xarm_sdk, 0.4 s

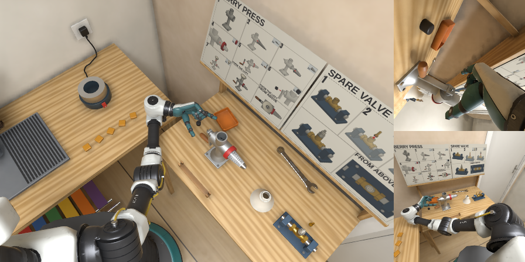R 441 -482 987, -86 -50 -6, 50 -86 1, 72, tips 15 -12 123, 15 106 124, 6 44 74, -10 40 66, -22 39 60. Base. Camera -72 -364 1968, 45 -8 -89, -18 -98 0
arm.set_servo_cartesian([440.7, -482.3, 986.5, 172.7, 86.7, 22.9])
arm.set_gripper_position(638)
arm.move_thumb(14.8, -12.4, 122.7)
arm.move_index(15.3, 105.7, 123.6)
arm.move_middle(6.1, 43.6, 74.3)
arm.move_ring(-9.8, 40.2, 66.0)
arm.move_little(-21.5, 39.0, 59.6)
base.move(0.0, 0.0, 0.0)

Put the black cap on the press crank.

arm.set_servo_cartesian([450.6, -481.3, 983.3, 173.3, 76.6, 22.1])
arm.set_gripper_position(396)
arm.move_thumb(14.8, 5.6, 124.7)
arm.move_index(15.3, 87.7, 125.6)
arm.move_middle(6.0, 43.9, 73.9)
arm.move_ring(-9.8, 40.1, 65.8)
arm.move_little(-20.8, 39.5, 58.9)
